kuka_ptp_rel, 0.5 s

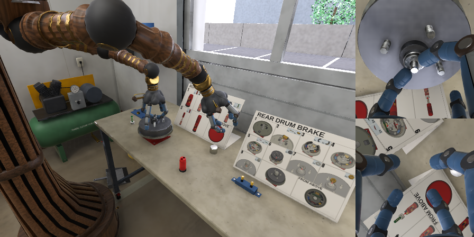R joints 83 97 -116 100 57 -49 -59, 663 -727 222, 42 -35 -84, 1 93 -38, 68, tips 0 -44 179, 44 0 178, 0 44 179, -43 0 178. L joints -15 74 -93 72 75 -83 28, 546 -319 135, 1 1 -100, -49 87 0, 21, tips 0 20 163, 116 0 177, 0 -20 163, -116 0 177. Torso joints 451. Base. Camera -39 -1125 653, 61 64 -47, 72 -69 0

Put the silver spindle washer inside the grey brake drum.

R: GRIP(68.1)
L: PTP_REL {A1 -0.07, A2 -0.05, A3 0.05, A4 -0.08, A5 -0.05, A6 -0.01, A7 -0.02}
L: GRIP(5.9)
L: SET_thumb({thumb_x 0.0, thumb_y 1.1, thumb_z 1.1})
L: SET_middle({middle_x 0.1, middle_y -3.9, middle_z 2.9})
